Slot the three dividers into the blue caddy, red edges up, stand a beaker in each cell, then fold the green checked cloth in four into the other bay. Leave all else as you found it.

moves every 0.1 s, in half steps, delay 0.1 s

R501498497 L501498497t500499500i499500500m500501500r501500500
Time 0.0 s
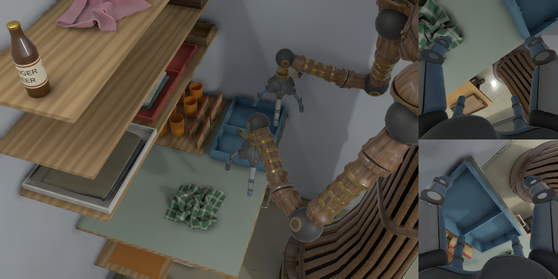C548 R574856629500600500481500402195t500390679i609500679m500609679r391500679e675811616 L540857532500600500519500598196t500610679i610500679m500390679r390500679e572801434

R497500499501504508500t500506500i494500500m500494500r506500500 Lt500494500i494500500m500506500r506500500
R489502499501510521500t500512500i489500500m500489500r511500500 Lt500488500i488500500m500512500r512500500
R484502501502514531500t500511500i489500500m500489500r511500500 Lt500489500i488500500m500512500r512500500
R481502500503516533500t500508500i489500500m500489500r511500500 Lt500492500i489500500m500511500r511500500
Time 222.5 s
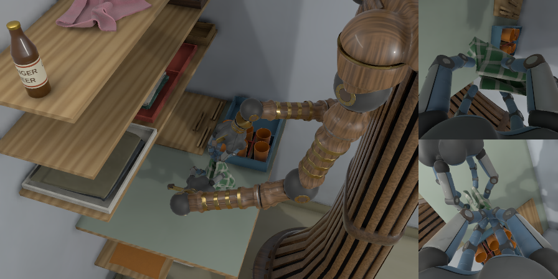C548 R501829529457590502501498600002t500489680i509499676m503511680r486502680e634775548 L495856515533559574444450566085t500552679i552500679m500448679r448500679e568775454

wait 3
Lt500497500i497500500m500502500r502500500
Lt500495500i495500500m500505500r505500500
Lt500495500i495500500
Lt500495500i495500500m500505500r504500500
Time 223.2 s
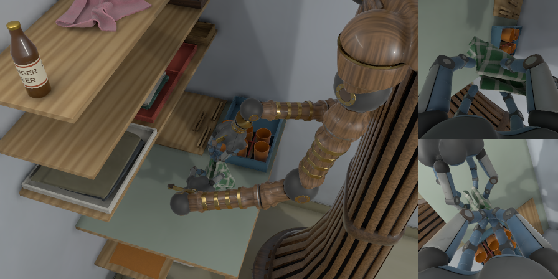C548 R501829529457590502501498600002t500489680i509499676m503511680r486502680e634775548 L495855515533559574444450566080t500549679i550500679m500450679r450500679e568775453

Lt500495500i495500500m500505500r504500500
Lt500495500i495500500m500505500r504500500
Lt500495500i495500500m500505500r504500500
Lt500495500i495500500m500505500r504500500
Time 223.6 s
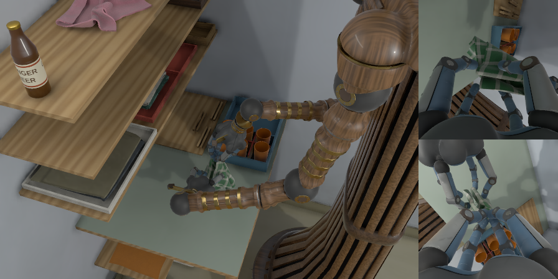C548 R501829529457590502501498600002t500489680i509499676m503511680r486502680e634775548 L495855515533559574444450566068t500543679i544500679m500456679r455500679e568775453

Lt500495500i495500500m500505500r504500500
Lt500495500i495500500m500505500r504500500
Lt500495500i495500500m500505500r504500500
Lt500495500i495500500m500505500r504500500
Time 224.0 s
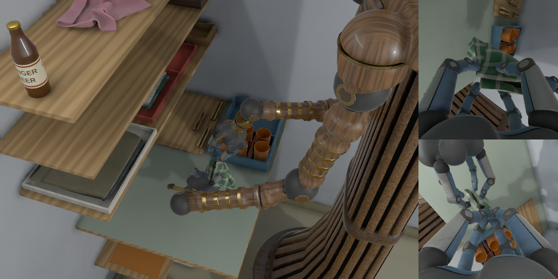C548 R501829529457590502501498600002t500489680i509499676m503511680r486502680e634775548 L495855515533559574444450566057t500537679i539500679m500461679r459500679e568775454

Lt500495500i495500500m500505500r504500500
Lt500495500i494500500m500505500r504500500
Lt500495500i494500500m500505500r505500500
Lt500495500i494500500m500505500r505500500
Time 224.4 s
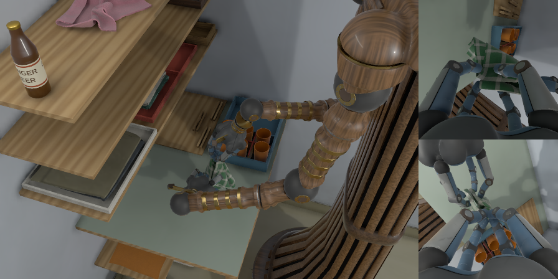C548 R501829529457590502501498600002t500489680i509499676m503511680r486502680e634775548 L495855515533559574444450566043t500530679i533500679m500468679r464500679e568775453

Lt500495500i494500500m500505500r505500500
Lt500495500i494500500m500505500r505500500
Lt500495500i494500500m500505500r505500500
Lt500495500i494500499m500505500r505500500
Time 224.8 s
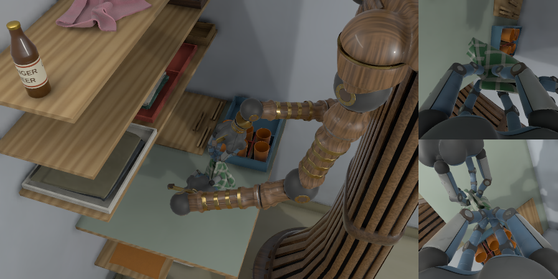C548 R501829529457590502501498600002t500489680i509499676m503511680r486502680e634775548 L495855515533559574444450566033t500525679i526500679m500473679r469500679e568775453

Lt500495500i494500499m500505500r505500500
Lt500495500i494500500m500506500r505500500
Lt500495500i495500500m500506500r505500500
Lt500495500i495500500m500506500r505500500
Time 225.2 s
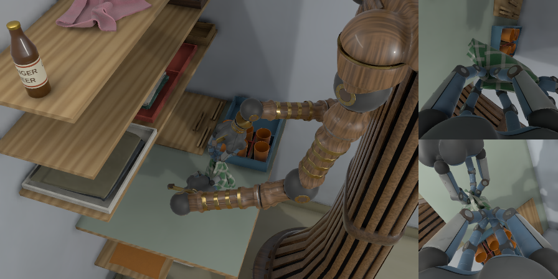C548 R501829529457590502501498600002t500489680i509499676m503511680r486502680e634775548 L495855515533559574444450566019t500518679i519500679m500479679r476500679e568775453

Lt500495500i494500500m500506500r505500500
Lt500495500i494500500m500506500r506500500
Lt500494499i493500499m500507499r506500499
Lt500493499i492500498m500508498r506500499
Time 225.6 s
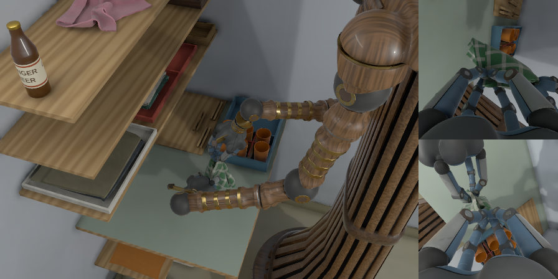C548 R501829529457590502501498600002t500489680i509499676m503511680r486502680e634775548 L495855515533559574444450566008t500513680i515500680m500485680r481500680e568775453

Lt500496499i496500498m501509498r507500499
Lt500498498m501504498
Lm501504497r508501498
Lt500487494i482500491m501517491r514501492
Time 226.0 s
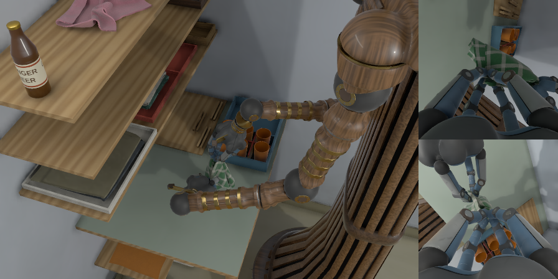C548 R501829529457590502501498600002t500489680i509499676m503511680r486502680e634775548 L495855515533559574444450566006t500512681i515499682m499486682r483499681e568775453

Lt500479488i471500482m501528482r525501483
Lt500472483i462500474m501537474r534501475
hold
hold
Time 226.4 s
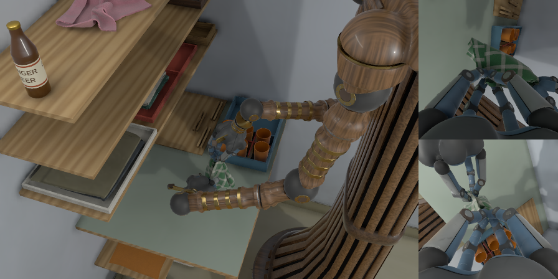C548 R501829529457590502501498600002t500489680i509499676m503511680r486502680e634775548 L495855515533559574444450566003t500510680i512500680m498488681r485497680e568775453

hold
hold
Lt500475483
hold
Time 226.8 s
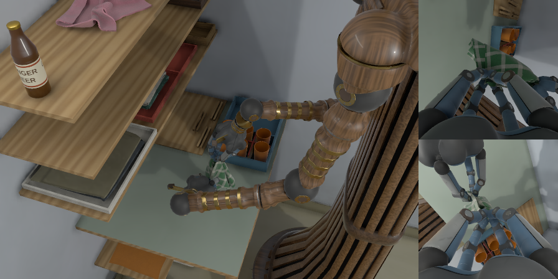C548 R501829529457590502501498600002t500489680i509499676m503511680r486502680e634775548 L495855515533559574444450566002t500509680i512499681m497488681r485497680e568775453

Li464501474
hold
hold
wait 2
R499492509501492497500 L500478496488500507500
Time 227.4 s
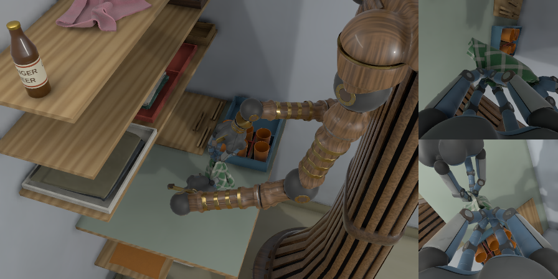C548 R501829529457590502501498600002t500489680i509499676m503511680r486502680e634775548 L495855515533559574444450566002t500510680i512499681m497488680r485497680e568775453

R498486520500482496500 L498456490476500514500
R497482525500478496500 L502446488471500519500
R497482523502478495500 L502444490471498519500
R495484526503480497500 L501440493473498518500
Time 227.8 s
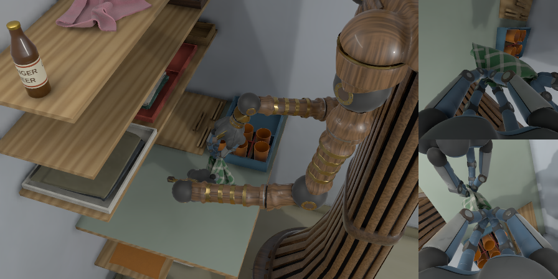C548 R501826532459591498490498599002t500489680i509499676m503511680r486502680e632776549 L494848513527572564448455573002t500510680i512499681m497488680r486497680e575777446

R495484526503480497500 L501438497472500516500
R495484526502480495500 L502436499472500516500
R496484526502480495500 L503434503473498518500
R495484526500480496500 L505436507473498518500
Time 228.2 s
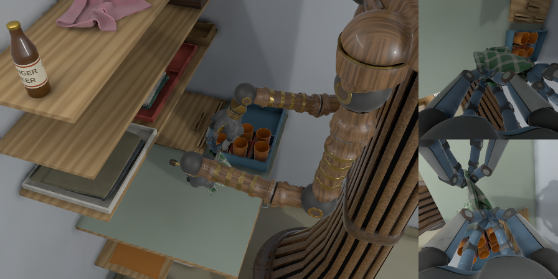C548 R500823537462592494474496597002t500489680i509499676m503511680r486502680e628776551 L494835511516587547453465581002t500509680i512499681m497488681r486497679e580777441

R498484522500482496500 L507438512472500516500
R500486520502484495500 L505444513476500514500
R498488516501486497500 L505454511481500512500
R498492512501492497500 L502474506488500507500
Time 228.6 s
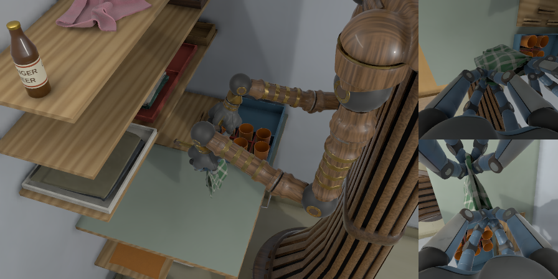C548 R499820542467594490461496592002t500489680i509499676m503511680r486502680e624777552 L494822512503596529455476586002t500509680i512499681m497488680r486497679e580777442

hold
R503500501500500500500
hold
hold
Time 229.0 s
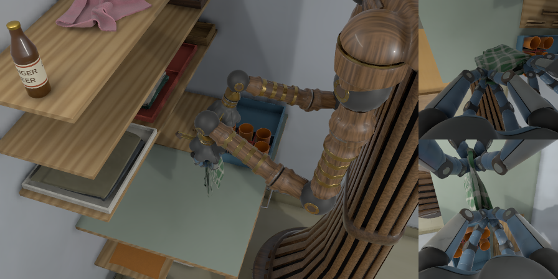C548 R498819543468594488457497590002t500489680i509499676m503510680r486502680e622777553 L494819513500597523456479587002t500509680i512499681m497488680r486498679e579777443

hold
hold
hold
hold
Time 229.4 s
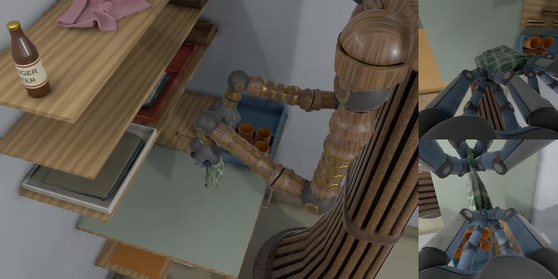C548 R498819543468594488457497590002t500489680i509499676m503510680r486502680e622777553 L494819513500597523456479587002t500509680i512499681m497488680r486498679e579777444

hold
hold
hold
hold
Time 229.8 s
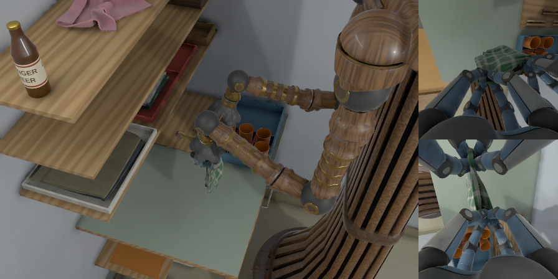C548 R498819543468594488457497590002t500489680i509499676m503510680r486502680e622777553 L494819513500597523456479587002t500509680i512499681m497488680r486498679e579777444

hold
hold
hold
hold
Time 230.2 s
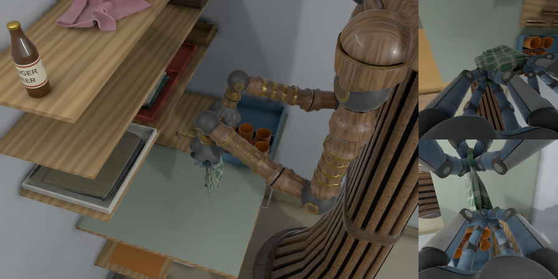C548 R498819543468594488457497590002t500489680i509499676m503510680r486502680e622777553 L494819513500597523456479587002t500509680i512499681m497488680r486498679e579777444

hold
hold
hold
hold
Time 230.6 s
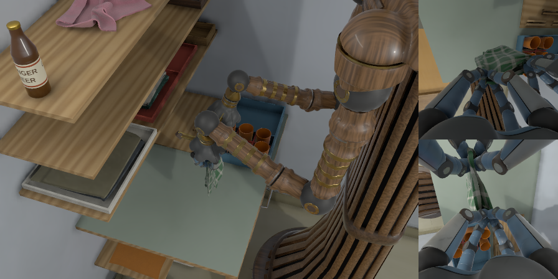C548 R498819543468594488457497590002t500489680i509499676m503510680r486502680e622777553 L494819513500597523456479587002t500509680i512499681m497488680r486498679e579777444

hold
hold
hold
hold
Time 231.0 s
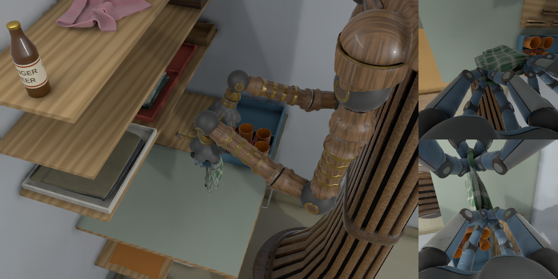C548 R498819543468594488457497590002t500489680i509499676m503510680r486502680e622777553 L494819513500597523456479587002t500509680i512499681m497488680r486498679e579777444

hold
hold
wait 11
B501499494
B502496482
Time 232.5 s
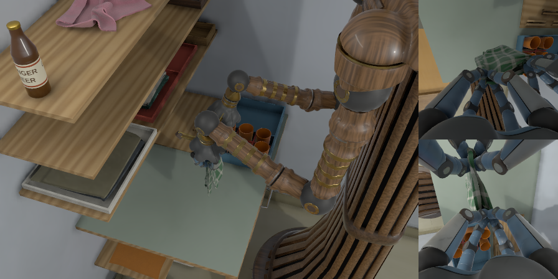C548 R498819543468594488457497590002t500489680i509499676m503510680r486502680e622777553 L494819513500597523456479587002t500509680i512499681m497488680r486498679e579777444

B503493470
R502500505 B504491459
B505488449
L503500501 B506486440
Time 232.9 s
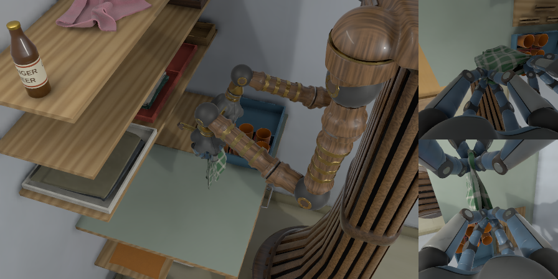C548 R502819556467594491465496594002t500489680i509499676m503510680r486502680e627777556 L495819526502597524464479591002t500509680i512499681m497488680r486498679e574777450

B507485433
B507484428
B507483426
B507483425
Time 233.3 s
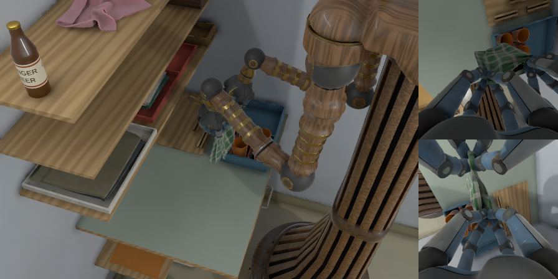C548 R516819586466594498484497599002t500489680i509499676m503510680r486502680e638777560 L503819559507597522483479596002t500509680i512499681m497488680r485498680e565777467

B506483426
B506484430
B506486436
B506488443
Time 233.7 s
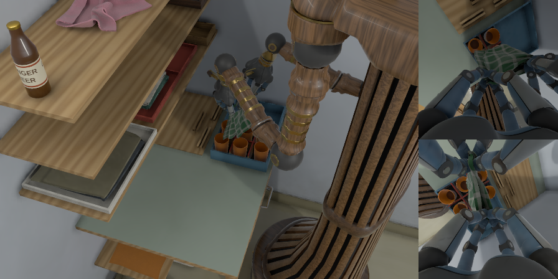C548 R538819615466594505507497600002t500489680i509499676m503510680r486502680e651777563 L520819591512597520505479598002t500509680i512499681m497488680r485498680e560777488

B505489453
B504492463
B502494475
B501497487
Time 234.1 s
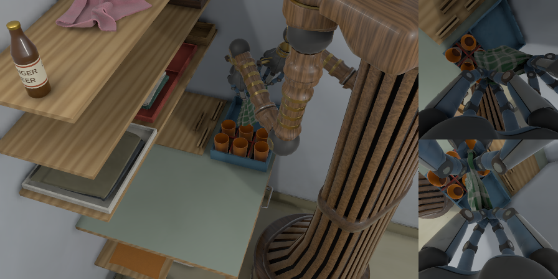C548 R556819632467594510522497598002t500489680i509499676m503510680r486502680e660777563 L535819611514597518519479596002t500509680i512499681m496488680r485498680e559777503

hold
hold
hold
hold
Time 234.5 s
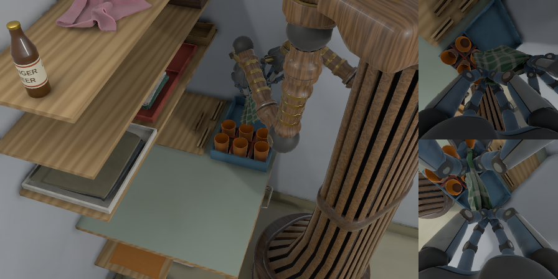C548 R560819634467594511524497597002t500489680i509499676m503510680r486502680e662777562 L537819613515597518521479595002t500510680i512499681m496488680r485498680e559777505

hold
hold
R503498499 L503498499
hold
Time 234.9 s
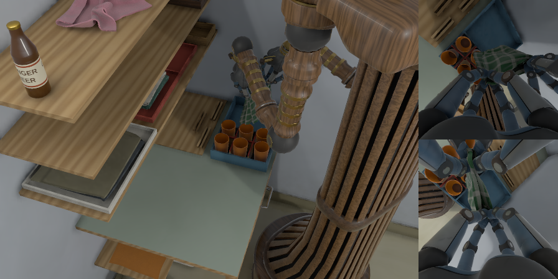C548 R559819634468594511524497597002t500489680i509499676m503510680r486502680e662777562 L537819613515597518521479595002t500510680i512499681m496488680r485498680e559777505

hold
hold
hold
hold
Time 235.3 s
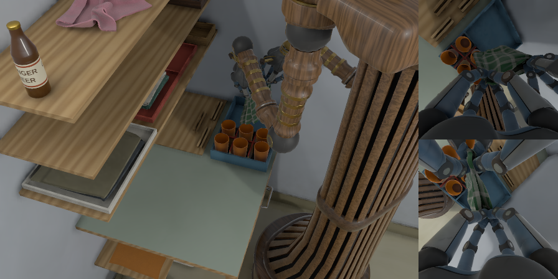C548 R559819633468594511524497597002t500489680i509499676m503510680r486502680e662777563 L537819613515597518521479595002t500509680i512499681m496488680r485498680e559777505

hold
hold
hold
hold
hold
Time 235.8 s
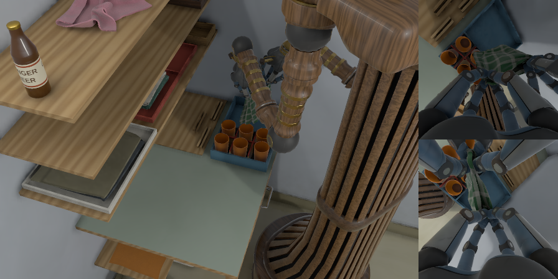C548 R559819634468594511524497597002t500489680i509499676m503510680r486502680e662777563 L537819613515597518521479595002t500509680i512499681m496488680r485498680e559777505

hold
hold
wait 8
R492500511509490505500 L494498506503494499500
R482500525516478508500 L488496514505490496500
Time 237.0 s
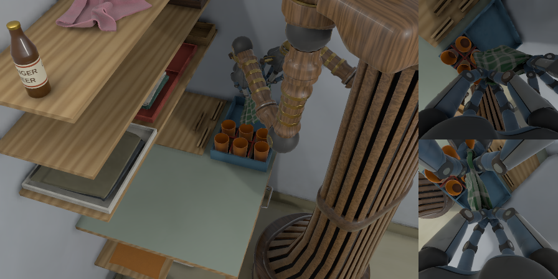C548 R559819634468594511524497597002t500489680i509499676m503510680r486502680e662777563 L537819613515597518521479595002t500509680i512499681m496488680r485498680e559777505

R479502532520474509500 L484494521506488494500
R477502535524472511500 L483494523506486494500
R476502537524470511500 L483494523505486496500
R475502539524472511500 L483494523506486494500
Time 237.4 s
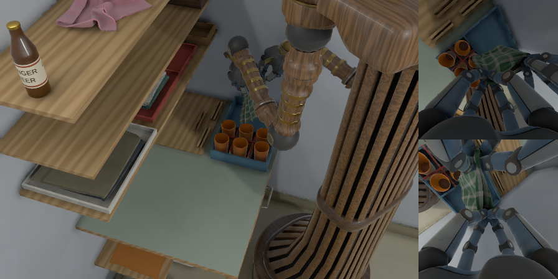C548 R554819639460590517509486599002t500489680i509499676m503510680r486502680e662777563 L534819617517596522513476596002t500510680i512499681m497488680r485498680e559777508

R474506545526472507500 L484496530501484489500
R471508550526472503500 L484498534496482486500
R471510555526472498500 L484500539494482486500
R470514556528472499500 L484502539494482486500
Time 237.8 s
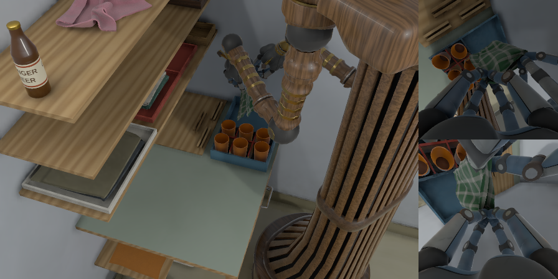C548 R547820650450584523487467593002t500489680i509499676m503510680r486502680e660777567 L531818625522594525498475597002t500510680i512499681m497488680r485498680e560776517

R470522552529478502500 L482510533498484487500r533502476
R472530544531484505500 L481520526502484492500
R474542536533492511500 L481532519509486496500
R473552529533500515500 L477544513513488500500
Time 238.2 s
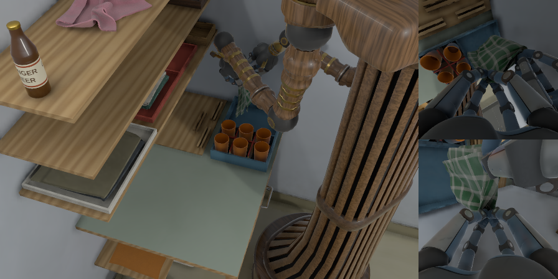C548 R540824660446579529473452583002t500489680i509499676m502510680r486502680e657777572 L528821633527593525486478597002t500510680i512500681m496489680r485499680e561774527

R474556523525504513500 L476550510505488503500
R477558522513504509500 L475554509492490502500
R482560520501504503500 L481554510482492499500
R493558517494506499500 L490552506476496498500
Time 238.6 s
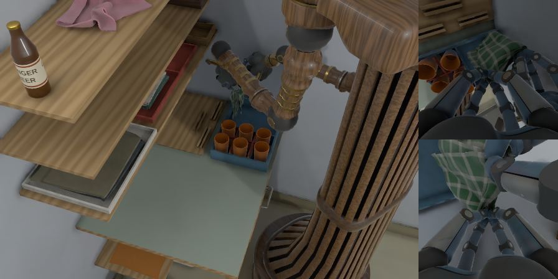C548 R533835665440568542477435573002t500489680i509499676m502510680r486502680e656777572 L524831638525592530477475594002t500510680i512500680m496489680r485499680e560773529

R513552509493504496500 L508546498477500497500
R532546499495504493500 L529542488480502494500
R543542491495504493500 L540540481484504492500
R548542487496502491500 L542538477487504491500
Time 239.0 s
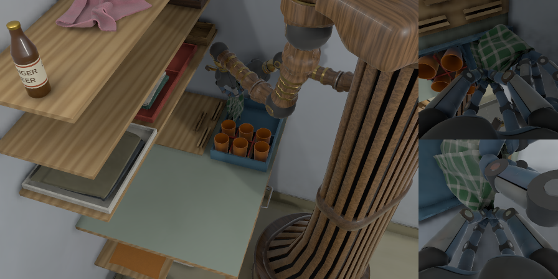C548 R533848667442572540478440577002t500489680i509499676m502510680r486502680e655777575 L525845639528595514475493597002t500510680i512500681m496489680r485499680e560770540

R548542487497502489500 L543538480489504492500
R548540491497504489500 L544538481488506489500
R549538492495504488500 L544536481488506489500
R550538491495502488500 L544536481488504489500
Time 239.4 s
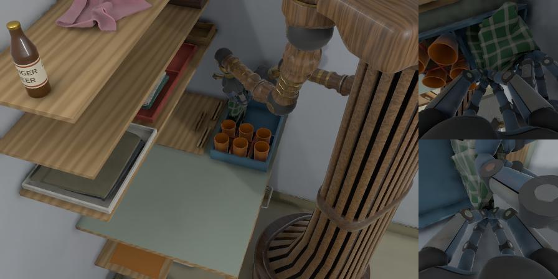C548 R542856664447576538476444579002t500489680i509499676m502510680r486502680e657777571 L533852636535594505478502597001t500510680i512500681m496489680r485499680e561769544

R547536489498502487500 L544534481490502488500
R544534490498504487500 L543534480490502488500
R544534490495504488500 L541534479490502490500
R541536490495504488500 L538534480489502492500
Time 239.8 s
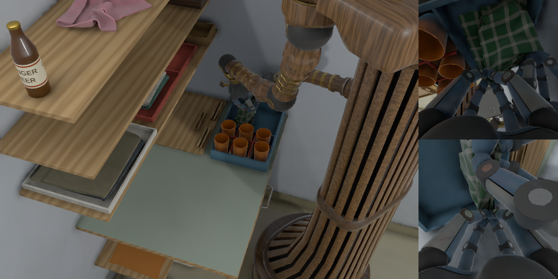C548 R552864661454582535473449582002t500489680i509499676m502510680r486502680e659777569 L543861633543590497481512597001t500510680i512500680m496489680r485499680e561767547

R539536491495504488500 L537532481489502492500
R538534493495504488500 L536532483490502493500
R535532494494504490500 L532530483492502494500
R532528495496504491500 L529528484492500494500
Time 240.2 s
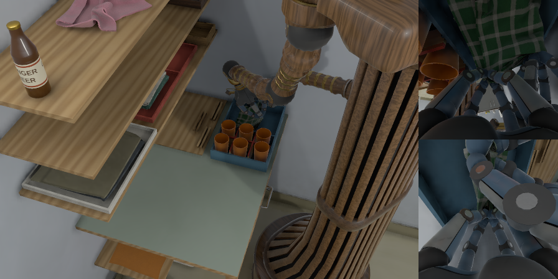C548 R562873658463587532471457585002t500489680i509499676m502510680r486502680e660777568 L553869630549586489483522596001t500510680i512500681m496489680r485499680e560765552

R531528494496504491500 L529528484494500494500
R530528495495506493500 L529526484496500495500
R528526495495506493500 L527524483496500495500
R525522495495504493500 L524520485495500497500
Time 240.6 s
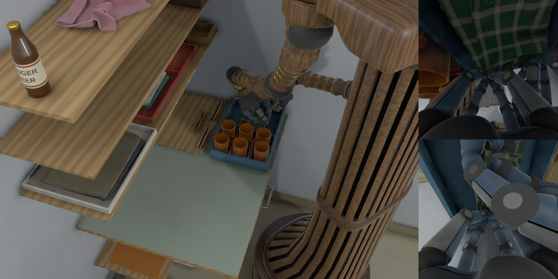C548 R569880656469591528472463588002t500489680i509499676m502510680r486502680e660777568 L560876628553583485485527595001t500510680i512500680m496489680r485499680e558762557

R514512499 L513512489496500498500
hold
hold
hold
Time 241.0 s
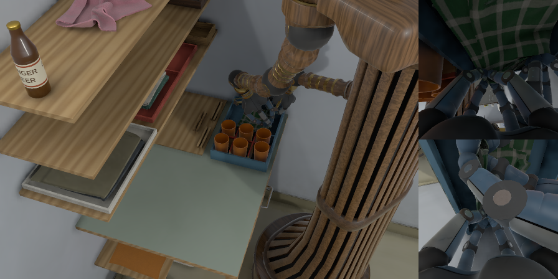C548 R572883654472592526472466590002t500489680i509499676m503510680r486502680e660777568 L563879627555582483485530594001t500510680i512500680m496489680r485499680e557760560

hold
hold
R501500503
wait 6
Rt500518488i480501486m497474481r527498481 Lt500481487i472500480m504527481r526501482
Rt500501497i497501496m497494493r509498492 Lt500498495i492500491m504506493r509501492
Rt500489499i513501501m498511498r493498498 Lt500512498i509500497m504487500r494501498
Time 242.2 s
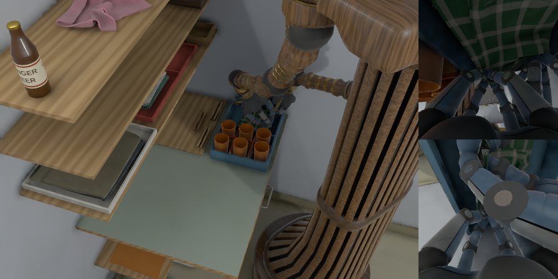C548 R572883654472593526472466590002t500489680i509499676m502510680r486502680e660777568 L563879626555582483485530594001t500510680i512500680m496489680r485499680e557760560

Rt500487500i516502503m497515500r489498499 Lt500514499i513500499m504484501r490501500
Rt500487500i517502504m497516502r487499501 Lt500514500i514499500m504483501r489501501
Rt500494501i508501503m499509502r492500502 Lt500506501i508500502m501492501r493500502
Rt500499500i502500501m500502501r498500501 Lt500501501i502500501m500498500r498500501
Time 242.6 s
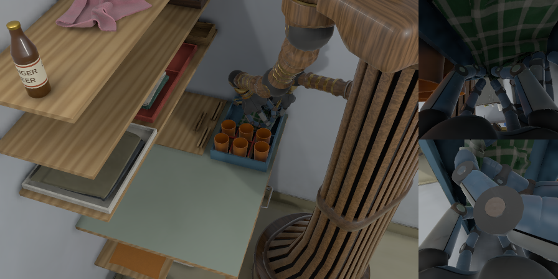C548 R572883655472592526472466590023t500478679i521500677m500520678r479500678e660777568 L563879626555582483485530594024t500522678i520500678m500479679r479500678e557760559

Lm499501500
Lt500499500
Lt500499500
L500496496m500501500
hold
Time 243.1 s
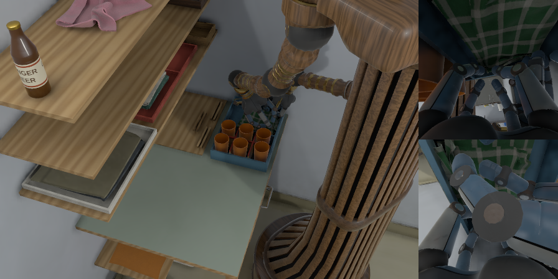C548 R572883655472592527472466590031t500475679i525500679m500525679r475500679e660777568 L563879626555582483485530594031t500525679i525500679m500474679r475500679e557760559

L500498496
R501496498 L500498496
hold
R499496497 L500496496
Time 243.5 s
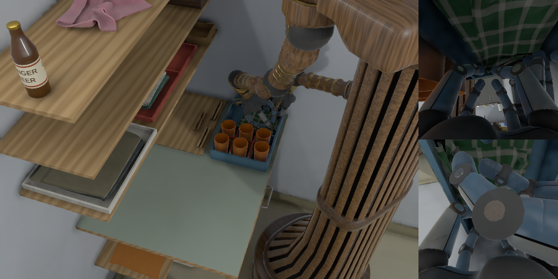C548 R572883655472592527472466590031t500475679i525500679m500525679r475500679e660777568 L563879626555582483485530594030t500525679i525500679m500475679r475500679e557761559

R497482496 L498482495
R496464495 L496464491
R497452494501502498500 L493450487
R498446492 L490446481500502500500
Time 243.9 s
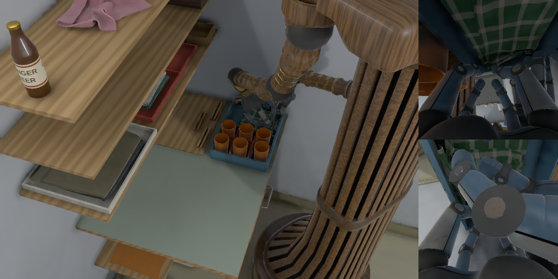C548 R572879655472592527472466590031t500475679i525500679m500525679r475500679e661777567 L562875625554582483485530594030t500525679i525500679m500475679r475500679e560763555

R508446486500504500500 L480444473505502503500
R520446479497506501500 L468442467510504503500
R534448471497508501500 L456440456515506506500
R547450464495512502500 L445440450519508510500
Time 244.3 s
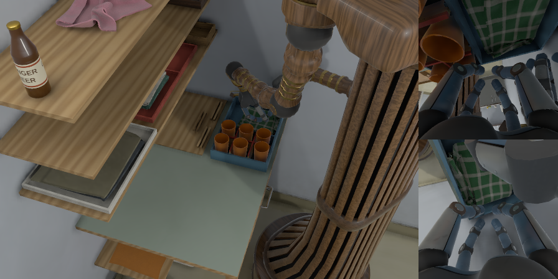C548 R575866651473593527475467591031t500475679i525500679m500525679r475500679e664777561 L556861619551585487486524596030t500525679i525500679m500475679r475500679e563770540

R554450459495514502500 L441442446521508511500
R554450459495512502500 L441444446522508510500
R553452460493512501500 L440444447524508511500
R552454462493512501500 L441444450524508511500
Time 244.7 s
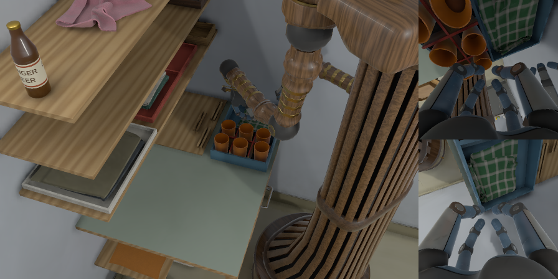C548 R586855642474593525484470594031t500475679i525500679m500525679r475500679e671775548 L543848608542591499491506599030t500525679i525500679m500475679r475500679e561776519

R544460469495510502500e514486453 L450454457518508509500
R534470475496508500500 L463466467512506507500
R521484486498506499500 L479480480507504504500
L492492494
